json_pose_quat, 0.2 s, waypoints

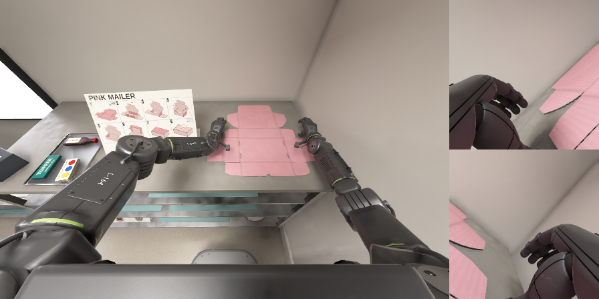R 711 -404 892, 66 -6 -75, 74 -6 66, 54, tips 12 9 105, 18 76 106, 3 76 105, -10 76 102, -24 78 91. L 707 9 892, 62 -16 -77, -74 19 -64, 56, tips 13 -7 105, 18 -76 106, 3 -76 105, -10 -76 102, -24 -78 91. Base. Head 0 52. Camera 123 0 1452, 62 0 -78, 0 -100 0
{"right": {"position": [0.711, -0.404, 0.892], "rotation": [0.262, 0.686, 0.634, 0.240], "gripper": 0.054, "thumb": [0.012, 0.009, 0.105], "index": [0.018, 0.076, 0.106], "middle": [0.003, 0.076, 0.105], "ring": [-0.010, 0.076, 0.102], "little": [-0.024, 0.078, 0.091]}, "left": {"position": [0.707, 0.009, 0.892], "rotation": [0.210, -0.576, 0.742, -0.270], "gripper": 0.056, "thumb": [0.013, -0.007, 0.105], "index": [0.018, -0.076, 0.106], "middle": [0.003, -0.076, 0.105], "ring": [-0.010, -0.076, 0.102], "little": [-0.024, -0.078, 0.091]}, "base": [0.000, 0.000, 0.000], "head": [0.001, 0.902]}

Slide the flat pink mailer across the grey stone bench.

{"right": {"position": [0.713, -0.403, 0.888], "gripper": 0.065, "thumb": [0.013, -0.002, 0.104], "middle": [0.003, 0.075, 0.105]}, "left": {"position": [0.709, 0.008, 0.889], "rotation": [0.211, -0.575, 0.742, -0.271], "gripper": 0.064, "thumb": [0.013, 0.001, 0.104], "middle": [0.003, -0.075, 0.105]}}
